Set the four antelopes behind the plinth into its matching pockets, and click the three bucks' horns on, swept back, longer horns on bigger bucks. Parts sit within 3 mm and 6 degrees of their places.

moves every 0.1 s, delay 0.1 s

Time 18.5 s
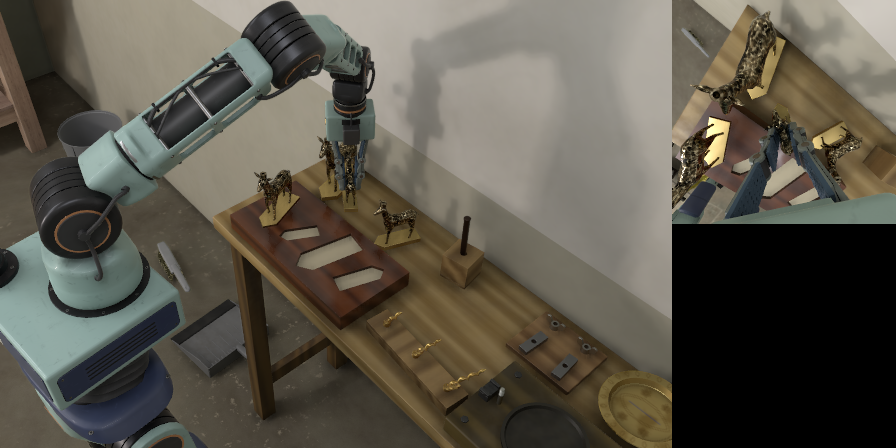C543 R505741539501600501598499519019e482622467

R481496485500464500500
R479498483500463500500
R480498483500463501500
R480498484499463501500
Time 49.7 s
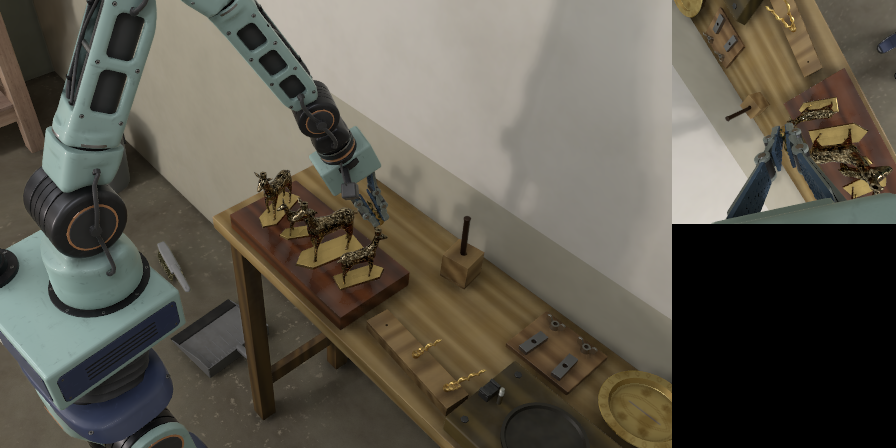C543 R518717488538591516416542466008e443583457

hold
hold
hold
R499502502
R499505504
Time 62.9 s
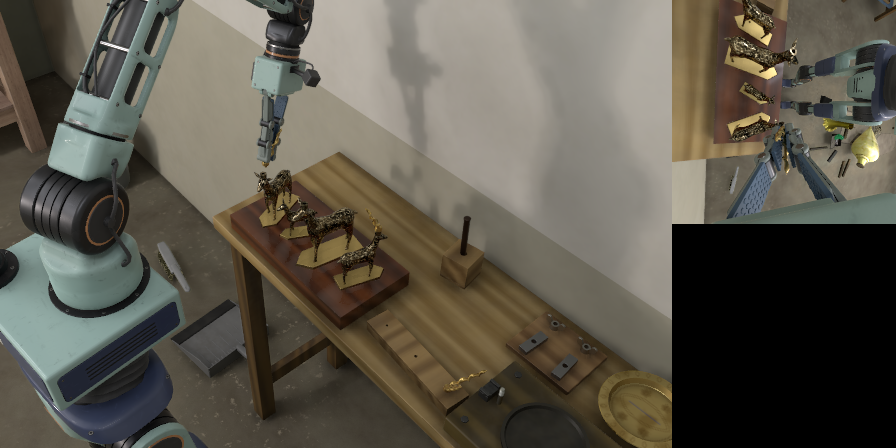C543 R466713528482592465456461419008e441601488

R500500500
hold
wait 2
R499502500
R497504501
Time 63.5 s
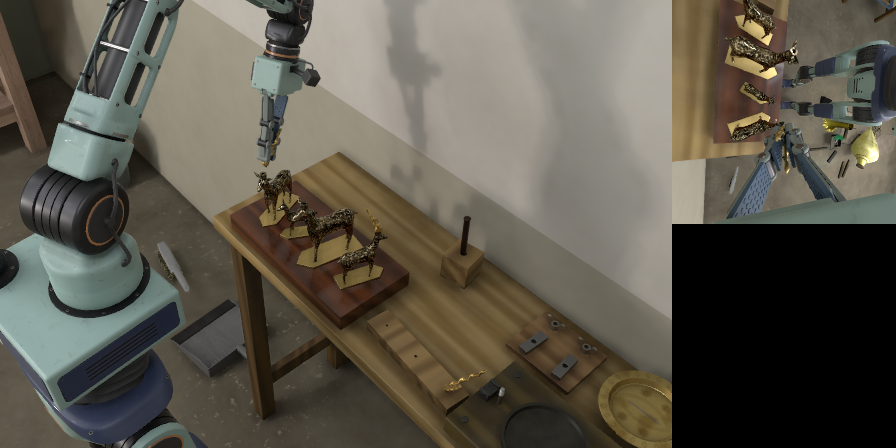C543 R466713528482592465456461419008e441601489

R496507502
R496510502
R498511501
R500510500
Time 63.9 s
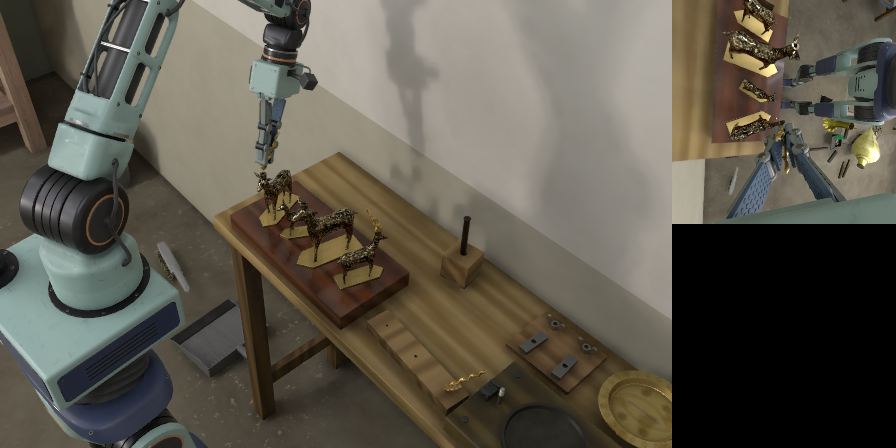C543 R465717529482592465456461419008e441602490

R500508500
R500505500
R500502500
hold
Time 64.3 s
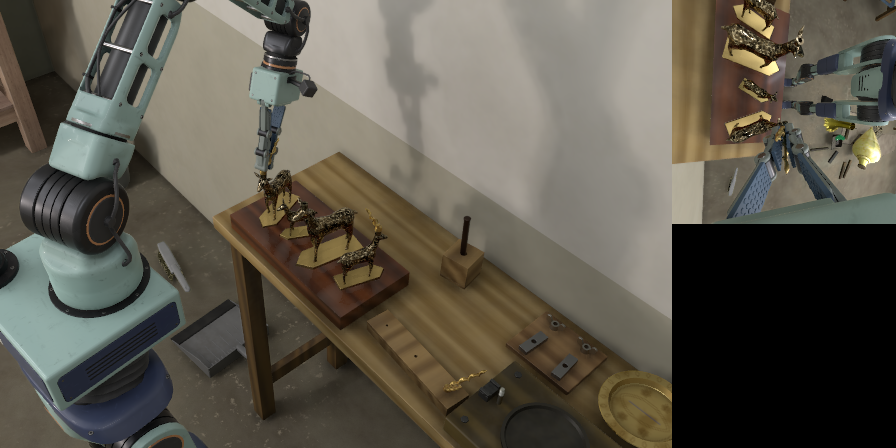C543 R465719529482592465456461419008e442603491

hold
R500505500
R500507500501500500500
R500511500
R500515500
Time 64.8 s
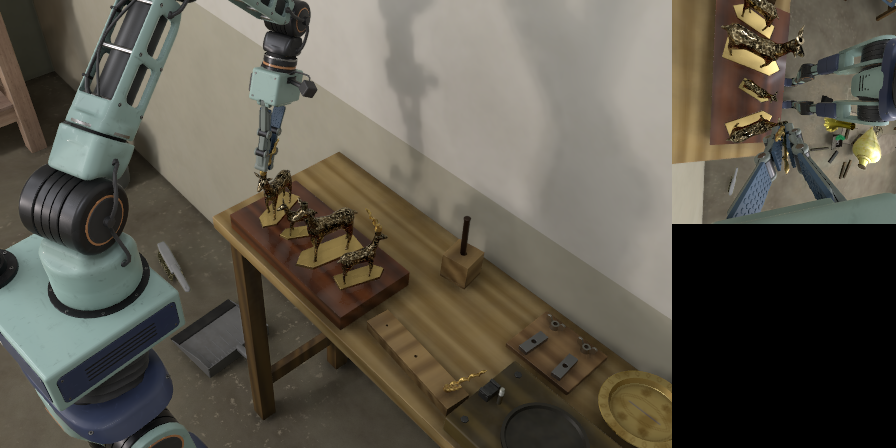C543 R465719529482592465456461419008e442604491

R500518500
R500520500
hold
R501519500
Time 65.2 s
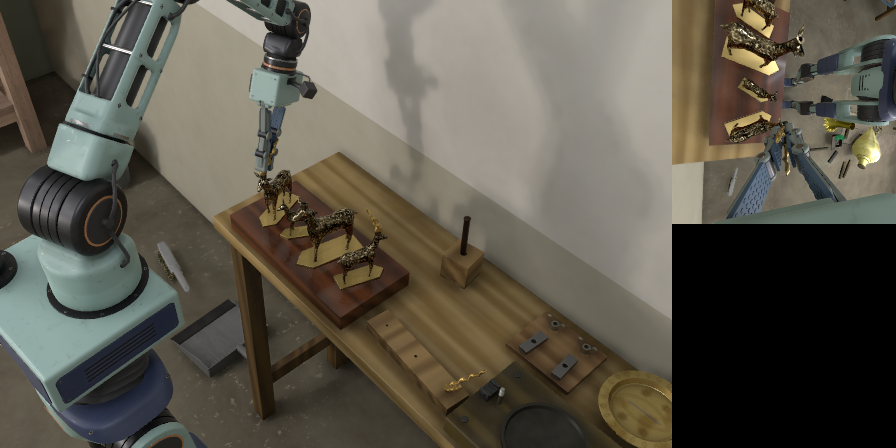C543 R464720529481592465456460419008e442605492

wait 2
R501514500
R501510500
R501506500
R501502500501500499516
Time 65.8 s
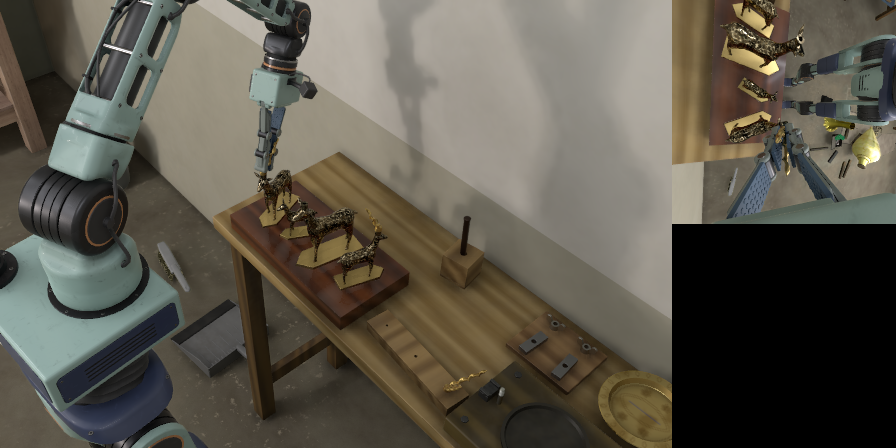C543 R464720529482592465456461419008e442604491

R501501500
hold
hold
hold
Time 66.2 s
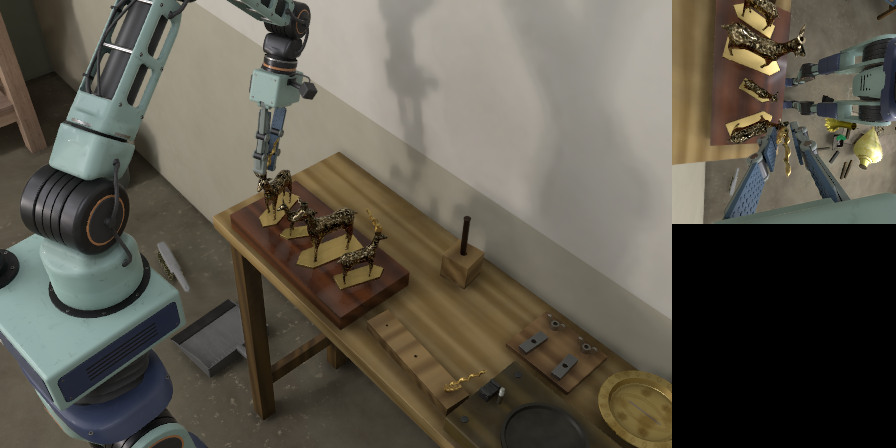C543 R465720529482592466456461419024e442603491

R501497501
R504494501500500500506
R512493498
R520492494
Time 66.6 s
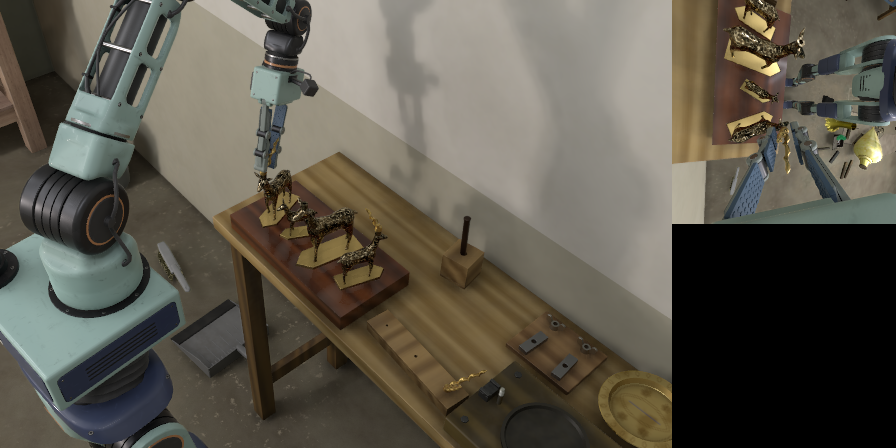C543 R467718528482592466456461419030e442603490

R530492490
R538493484
R543496477501497500500
R545497470504494498500
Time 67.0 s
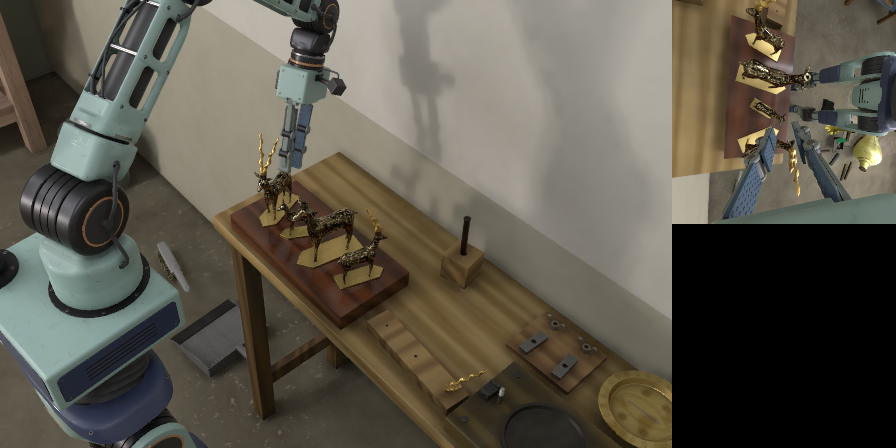C543 R485715520484593466459463417030e448603487

R543497463507489496500
R536497458511485496500
R531497453515480496500
R527496448518476496500
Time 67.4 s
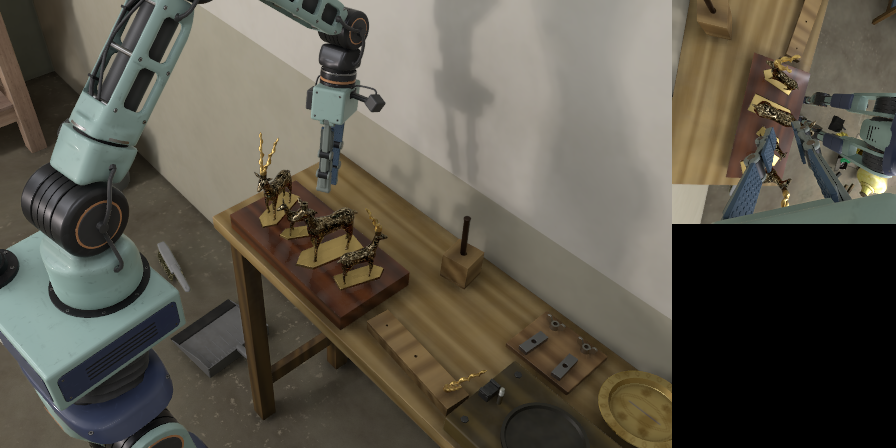C543 R499714504494598479475478406030e450593472

R524495446520473497500
R522495448520473499500
R524498447518475500500
R526501448516478502500e519500450
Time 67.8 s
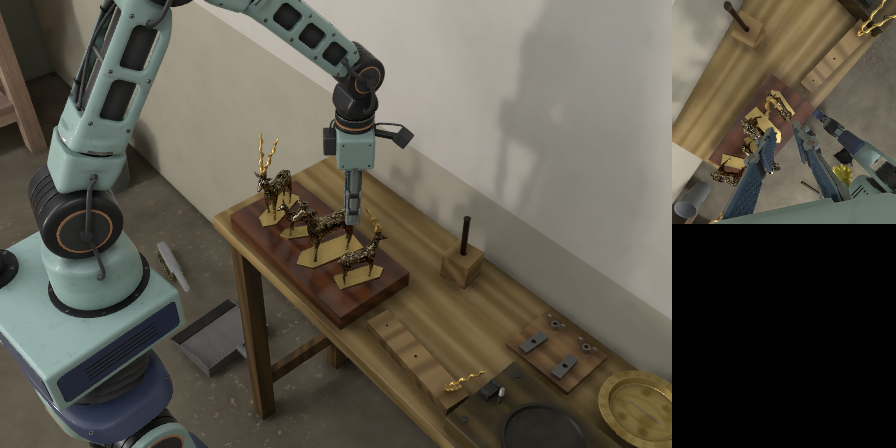C543 R510712480500600507513507401030e451584447

R528506449513481503500
R530510450510485503500
R531514452508488503500
R532517454506491502500
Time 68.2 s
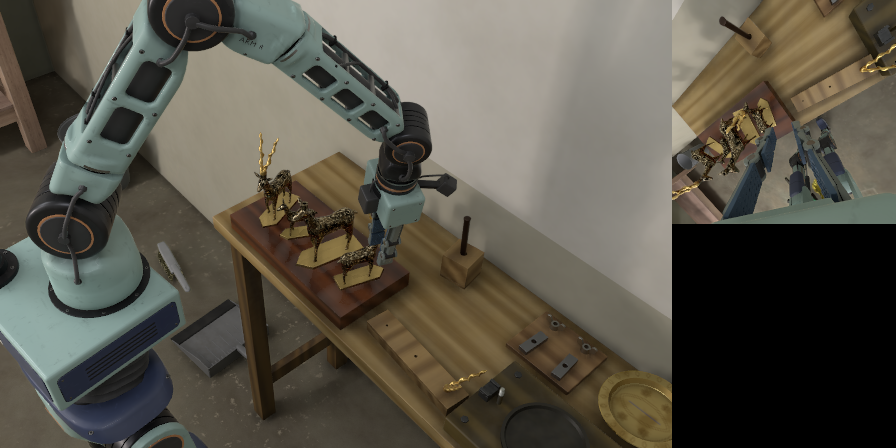C543 R523716458491597523535524410030e464590429

R533518454504493502500
R533518454504494502500
R534519453504494502500
R534519453504493501500
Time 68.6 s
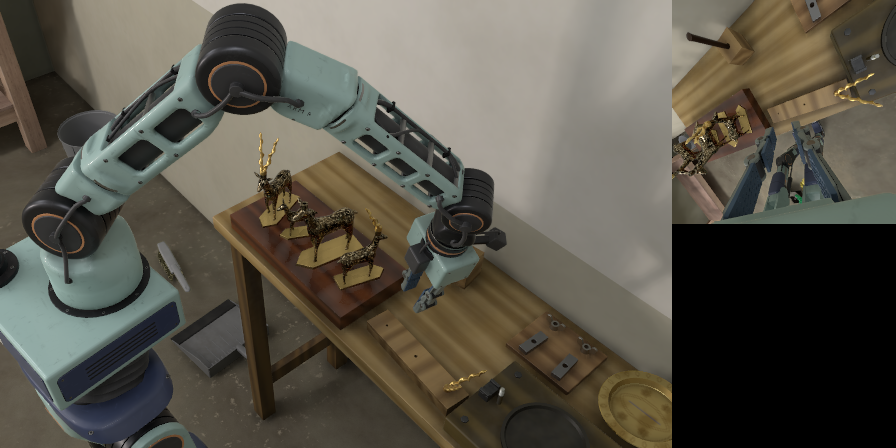C543 R537724438485595528543532416030e477604417

R533518455504493501500
R531518457504494502500
R526516464503496502500
R521512471502497501500
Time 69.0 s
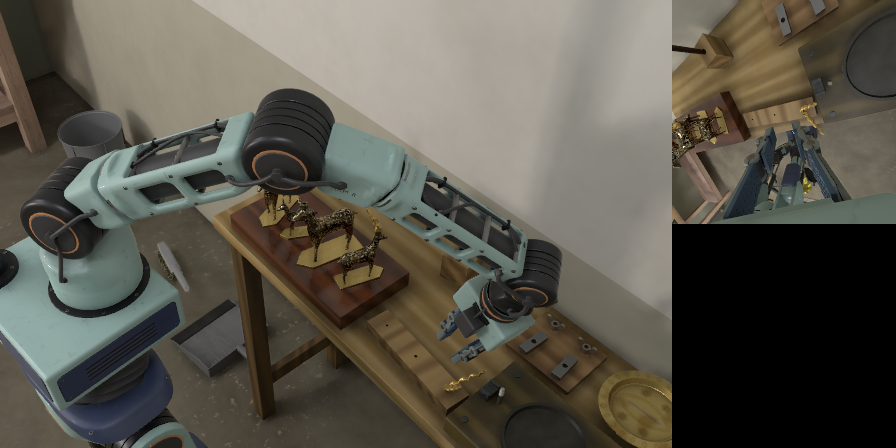C543 R550731420479592533549539422030e488624407

R515507481501497500500
R509504489
R505502495
hold
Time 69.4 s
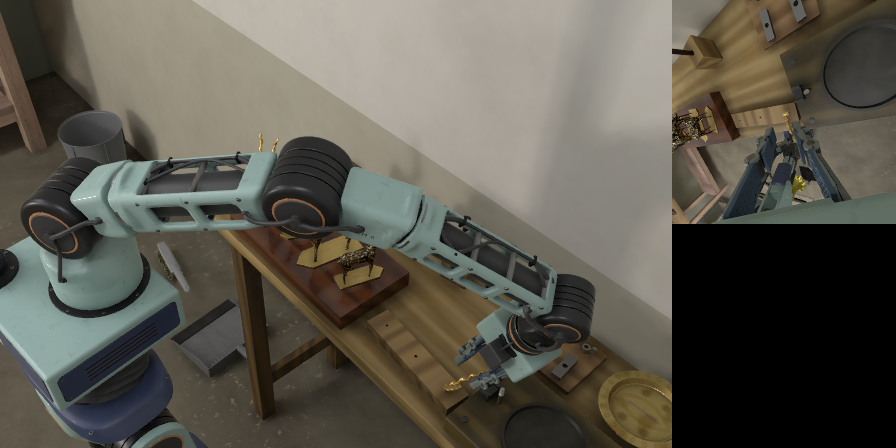C543 R554733414477592533551540424030e491633405

hold
hold
hold
R500504502
R499508503
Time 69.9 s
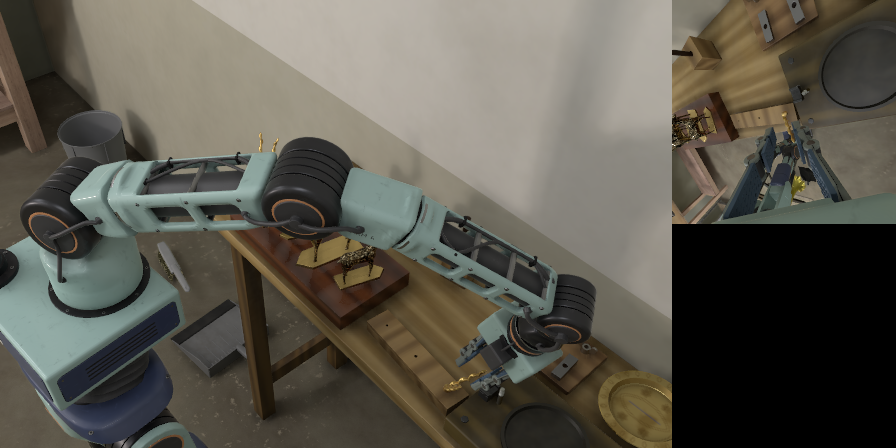C543 R554734414478592533551540424030e491633405

R497515505
R495520507
R494523509
R494525509
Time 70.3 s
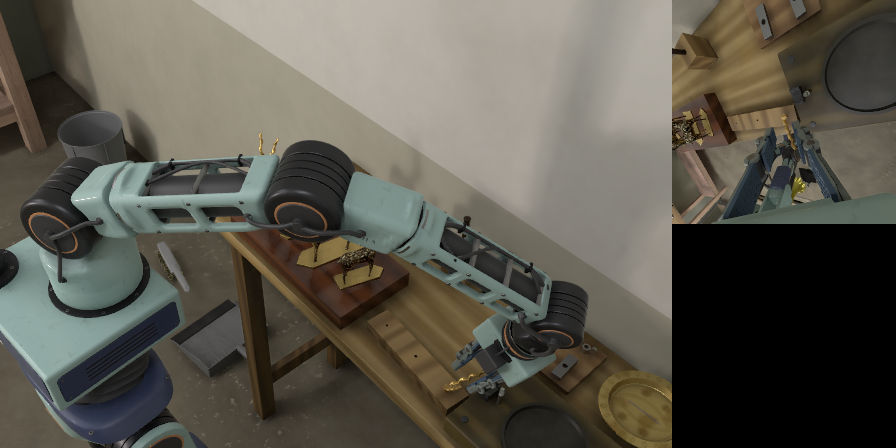C543 R553741416478592533551540424030e492635406

R495525509
R495523508
R495520508
R496517507500500499490
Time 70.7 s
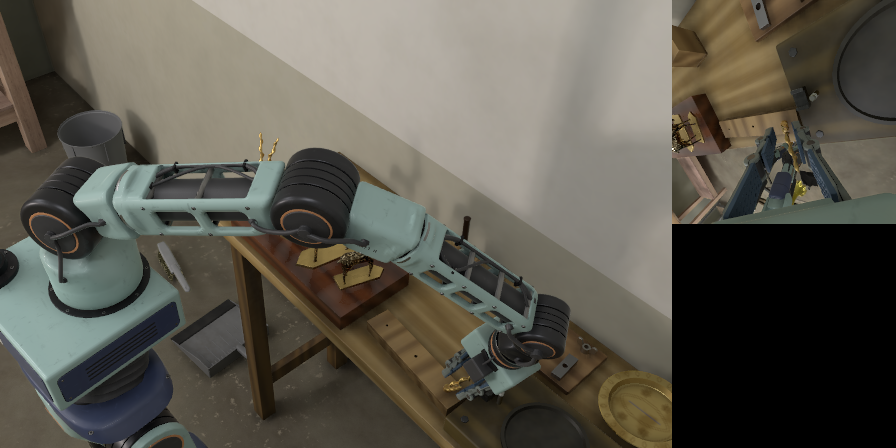C543 R550751420478592533551540424030e494638406

R497513505
R498508502
R499503501
R499501500
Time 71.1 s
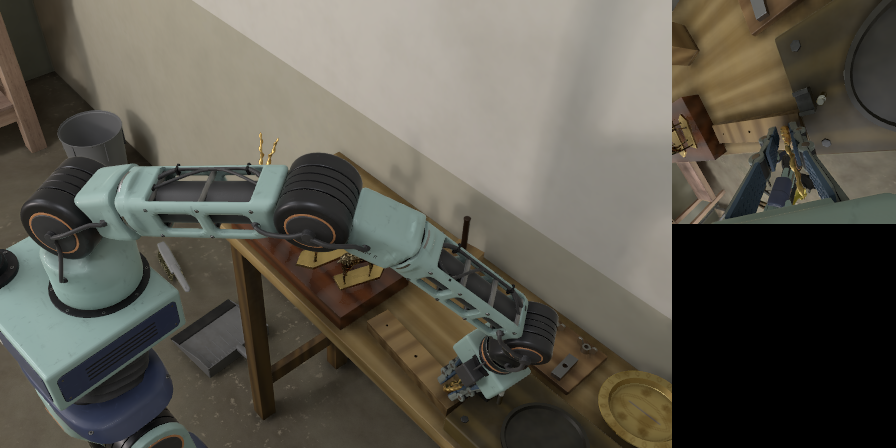C543 R549756422478592533551540424020e494640407

R500500500
hold
R500500500500500500480
hold
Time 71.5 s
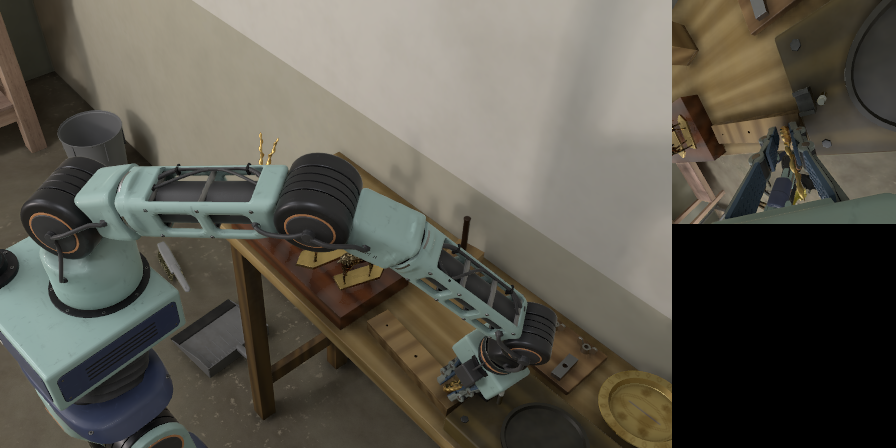C543 R549756422478592533551539424019e494639407

hold
hold
hold
hold
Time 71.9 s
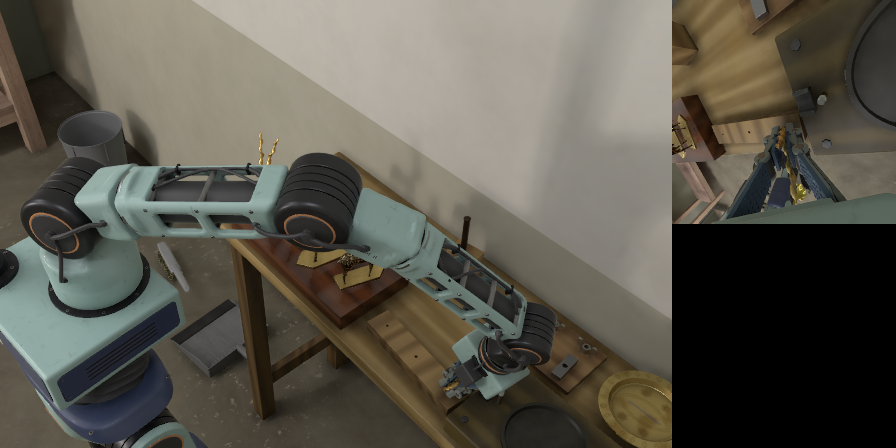C543 R549756422478592533551539424008e494639407

hold
R500497500
R500493500
R500491500
R500492500
R500495500
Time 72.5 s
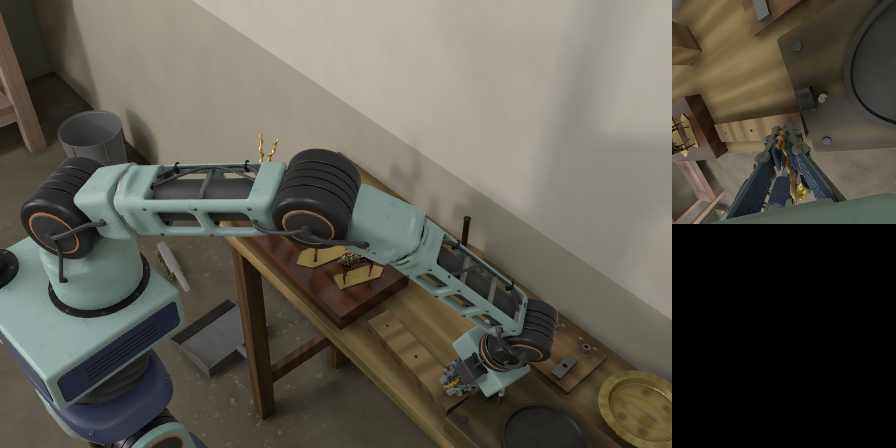C543 R549753422478592533551539424008e493637407

hold
hold
R500498501500499500500
R498495503500498500500
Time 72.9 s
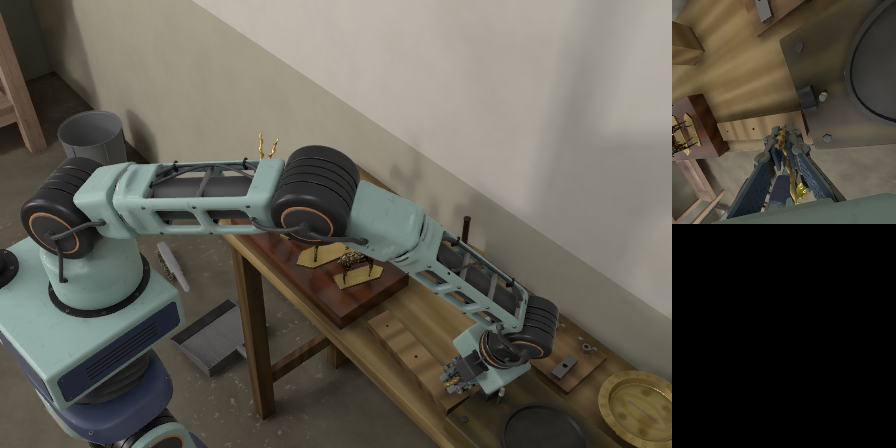C543 R549752422478592533552539424008e493637407

R494490508500494500500
R488487513500490501500
R482482520500485501500
R477479527500480500500
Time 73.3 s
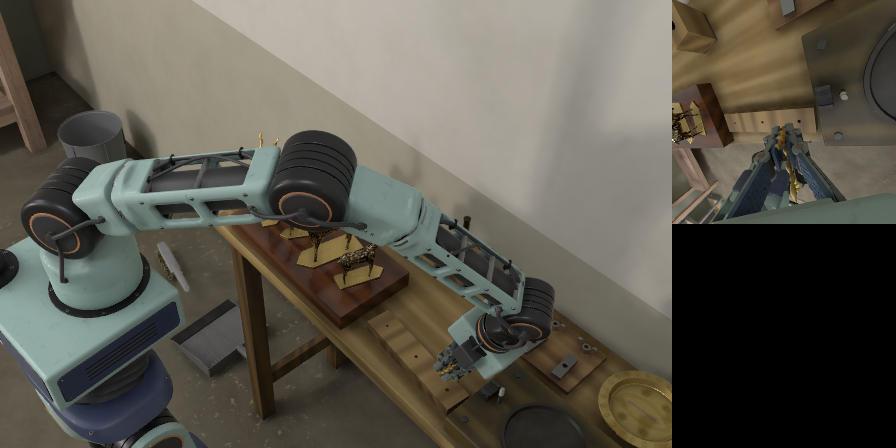C543 R544747427473592529562540432008e492631410

R472476534500476500500
R469476537500475501500
R468476538500475501500
R467475539500474501500
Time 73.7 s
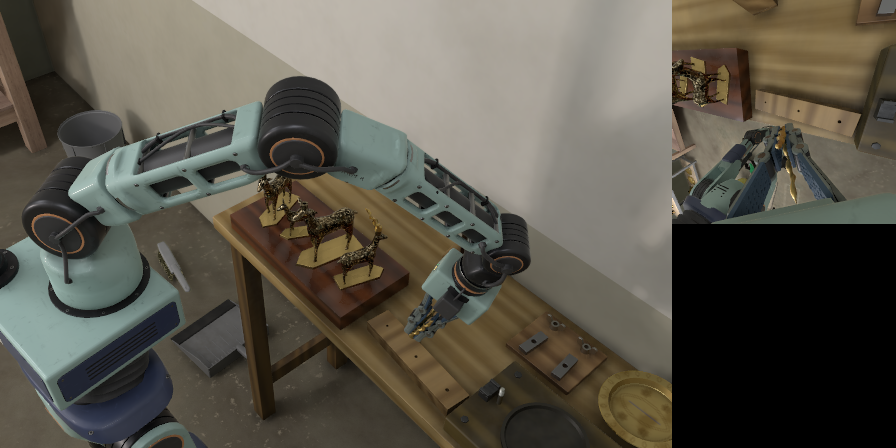C543 R530735446464592516585539464008e488617421

R467475539500475501500e487476522
R467475540500477501500
R467475540500477501500
R467476540500477501500
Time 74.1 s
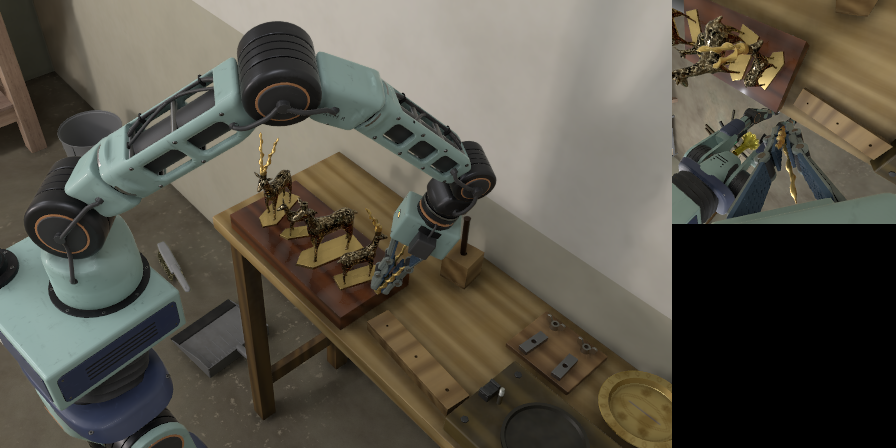C543 R515724463461592502592539496008e481606431

R468476540500478501500
R468476540500478501500
R467477541500479500500
R469481540500482500500
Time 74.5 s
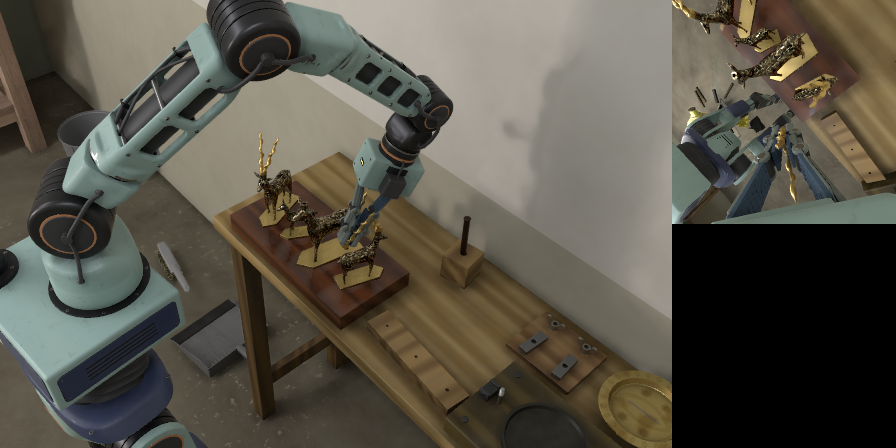C543 R501714481463592488589539525008e473599442

R470483540500484501500
R472485539501486501500
R476489533501490501500
R481493525500494500500
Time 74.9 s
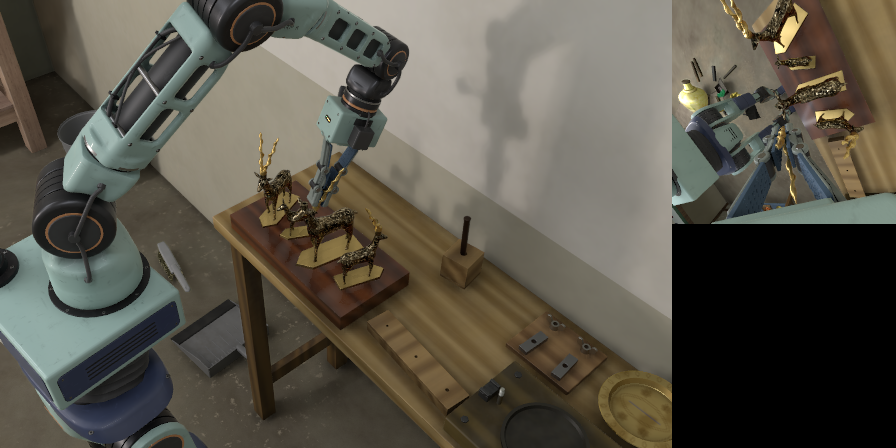C543 R490709495465592482582540541008e468596450

R488495518500496500500
R492497511
R496499505501499501500
hold
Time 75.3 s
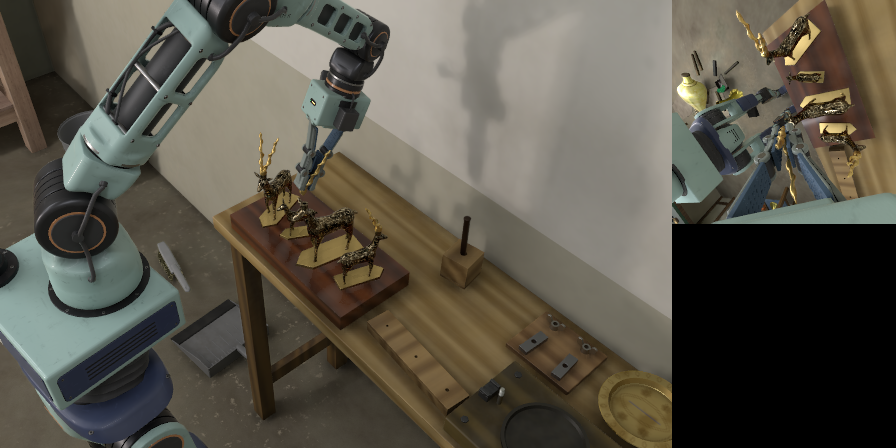C543 R486708501465592481580540544008e467596453

hold
R500500500
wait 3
R501502499
R502504497
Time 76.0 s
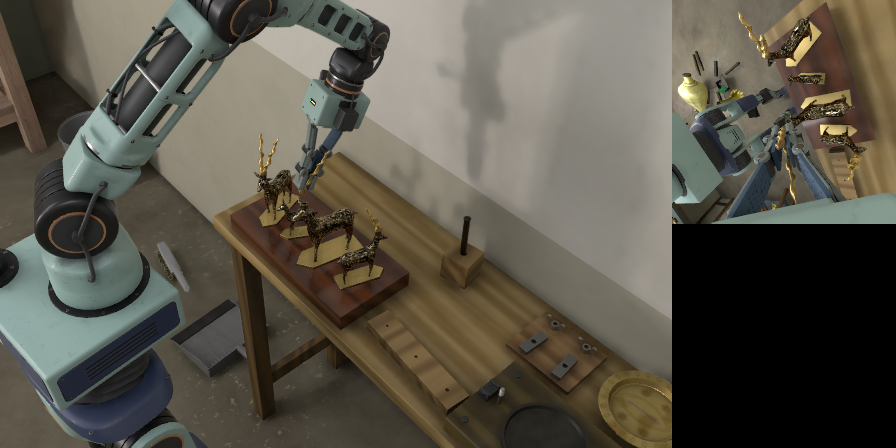C543 R486708501465592481580540544008e467597453

R502507497
R502510497
R501511498499500499500
R501510500
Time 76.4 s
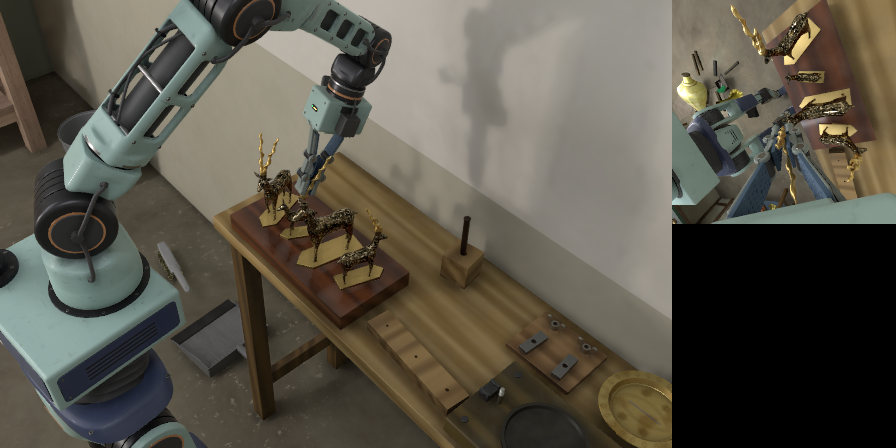C543 R487711499465592481580540544008e469598454

R500507501
R500505500
R500503500
hold
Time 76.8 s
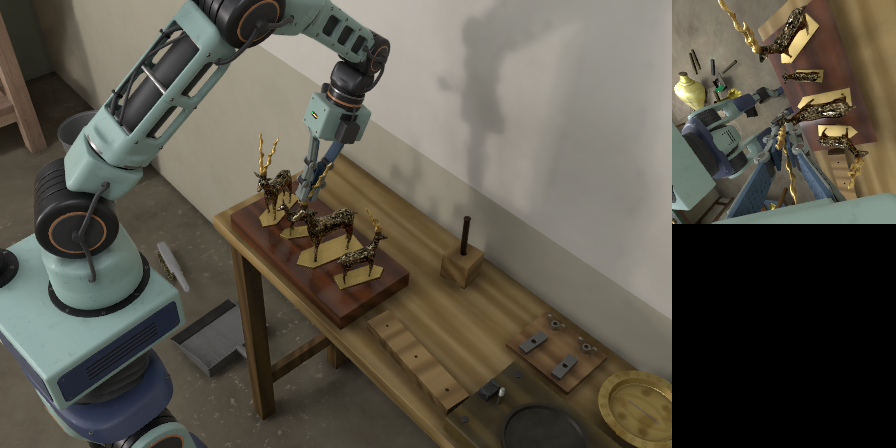C543 R487714500466592480581540544008e470599454

hold
R500504500
R500507500
R500511500
R500514500
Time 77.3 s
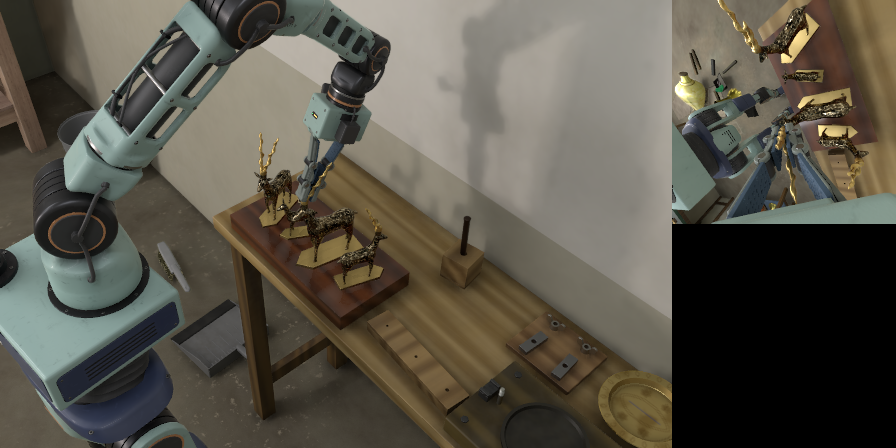C543 R487714500465592480580540544008e470599455

R500516500
R500518500
hold
hold
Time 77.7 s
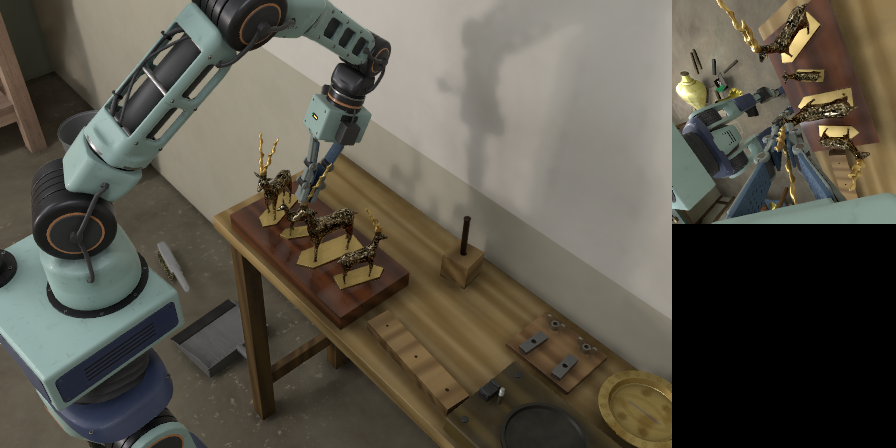C543 R487714499465591480580540544008e471600455

R501513500
R501509500
R501505500
R501502500501500499516
R501501500
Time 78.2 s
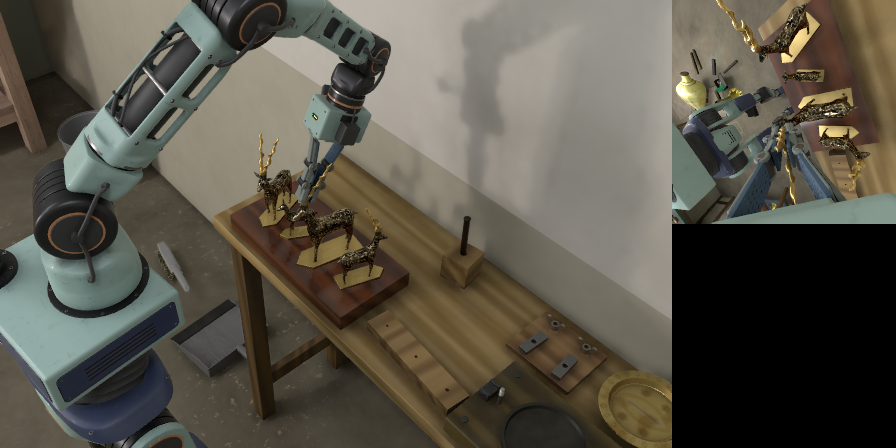C543 R487714499465592480580540544008e470599455

hold
hold
R500499500
R501496501
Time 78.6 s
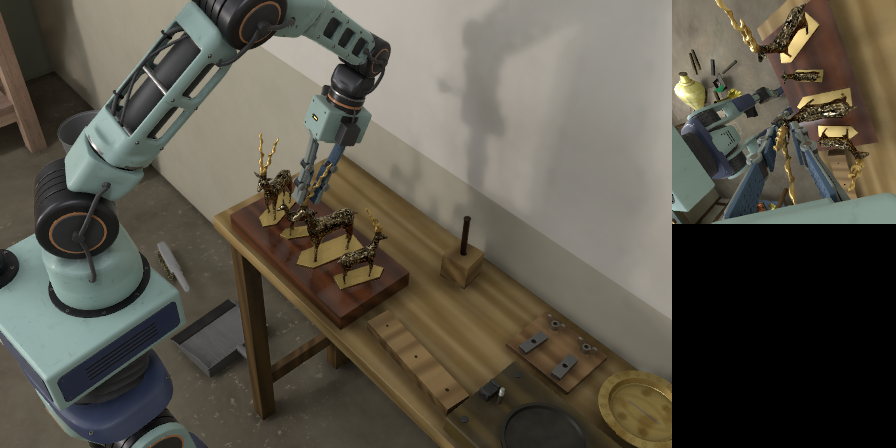C543 R487715499466592481581539544024e470599454

R503492501501500499540
R507484499503500496540
R510476495504500492540
R511467491506500488534
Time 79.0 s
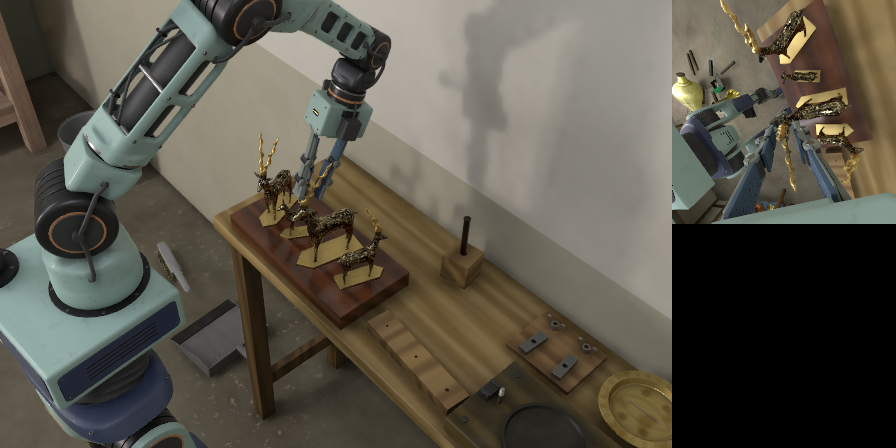C543 R490709499470594483582534545042e465594451

R512459488508500486500
R511454483509500485500
R509456480508500486500
R505461482506500489500
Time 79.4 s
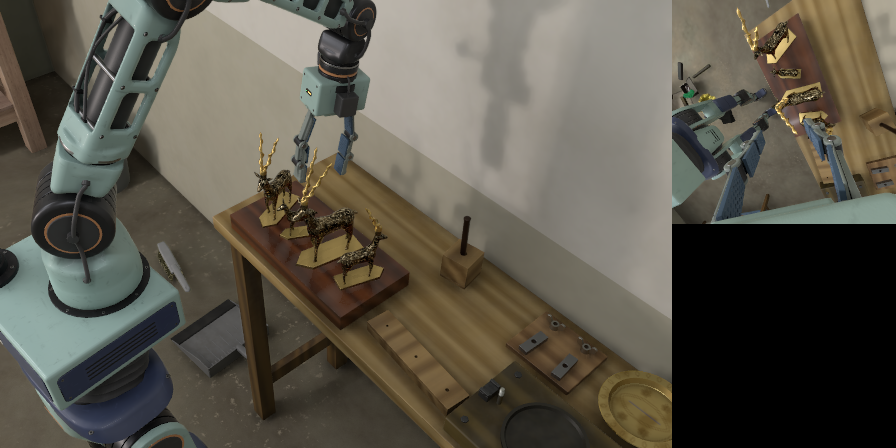C543 R494691493491599495587511548069e443579440

R502469485503500493500
R501480490501500496500
R500489494
R500495497500500500500
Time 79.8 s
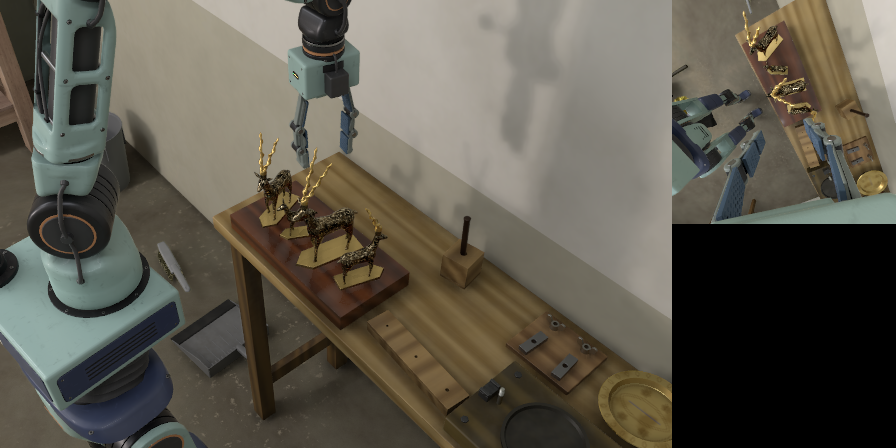C543 R495679487501600500588499548069e431575437

R500498499
hold
R500500500
hold
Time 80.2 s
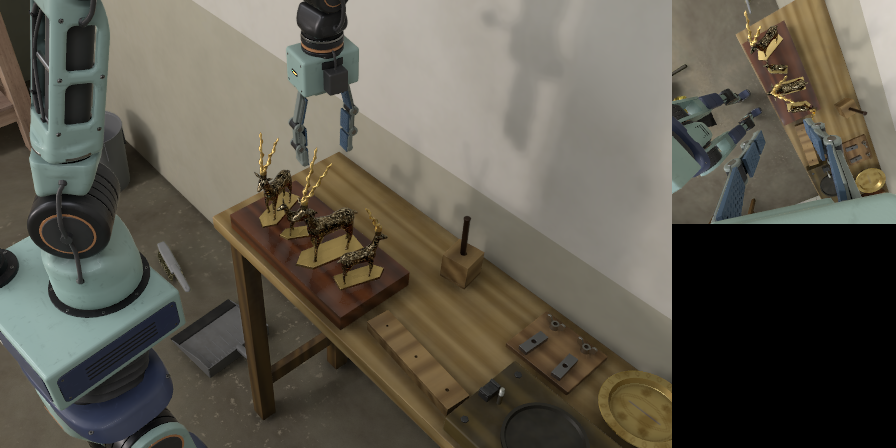C543 R495678487501600500588499548069e430575437

hold
hold
hold
hold
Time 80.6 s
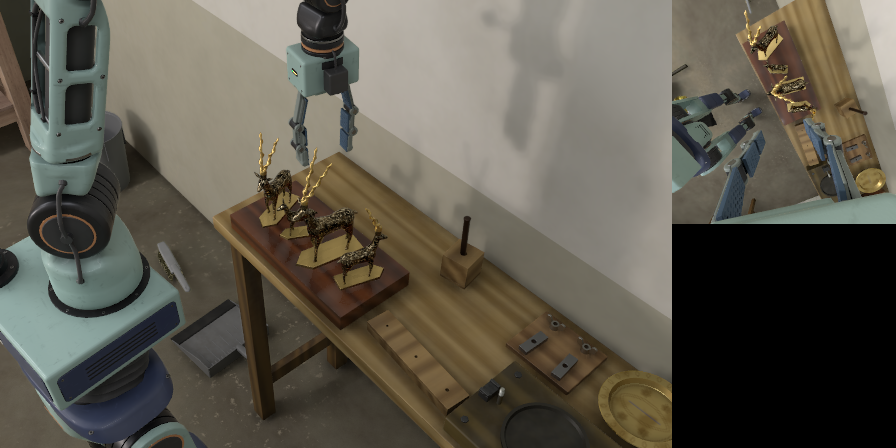C543 R495678487501600500588499548069e430575437

hold
hold
hold
hold
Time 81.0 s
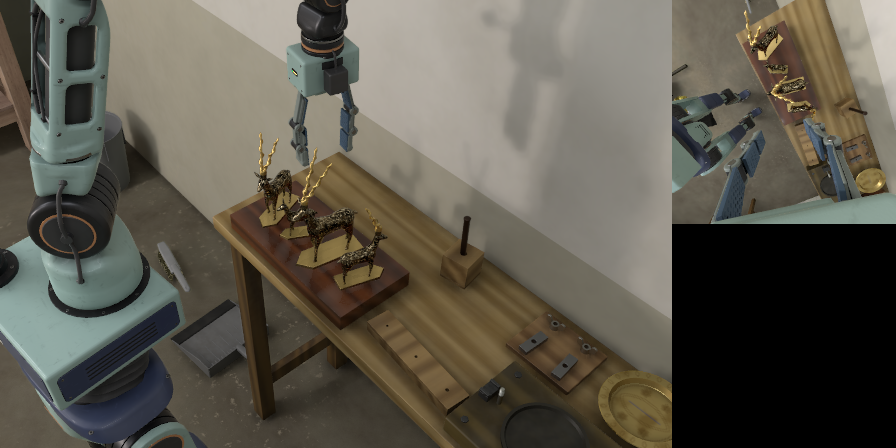C543 R495678487501600500588499548069e430575437

done
